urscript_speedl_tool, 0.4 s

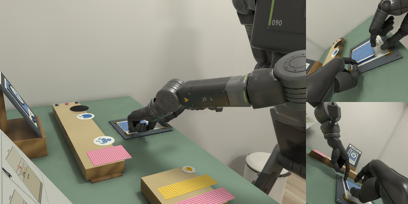R 39 361 899, -69 63 -36, -60 -78 -20, 5, tips 15 32 125, 16 61 125, 7 43 74, -10 40 66, -22 39 59. L -16 393 796, -9 99 9, 67 13 -73, 0, tips 33 -78 95, 29 -107 122, 5 -41 64, -10 -38 59, -22 -38 55. Base. Camera 402, 1 32 95, 100 -4 0

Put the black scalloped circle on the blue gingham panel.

speedl(in_tool([0.001, 0.010, -0.019, 0.00, 0.00, 0.00]), a=5) # right
rq_move(242) # right
set_thumb([0.000, 0.000, 0.000]) # right
set_index([0.000, 0.000, 0.000]) # right
set_middle([0.000, 0.000, 0.000]) # right
set_ring([0.000, 0.000, 0.000]) # right
set_little([0.000, 0.000, 0.000]) # right
speedl(in_tool([0.059, 0.017, 0.013, 0.01, 0.01, -0.01]), a=5) # left
rq_move(255) # left
set_thumb([0.000, 0.000, 0.000]) # left
set_index([0.000, -0.008, -0.002]) # left
set_middle([0.000, 0.000, 0.000]) # left
set_ring([0.000, 0.000, 0.000]) # left
set_little([0.000, 0.000, 0.000]) # left
set_base([0.000, 0.000, 0.000])
